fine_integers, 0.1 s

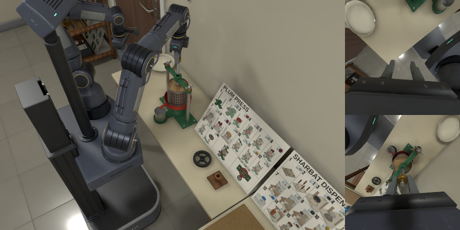R 451 -14 364, 0 0 -100, 72 70 0, 27. L 305 275 252, 0 0 -100, -71 -70 0, 43. Base. Camera -111 -887 1236, 33 54 -78, 85 -53 -1
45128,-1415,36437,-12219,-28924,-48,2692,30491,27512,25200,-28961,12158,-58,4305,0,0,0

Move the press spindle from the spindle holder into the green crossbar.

45109,-1373,35270,-12218,-28924,-41,33,30487,27520,25197,-28963,12159,-58,4305,1,-8,2
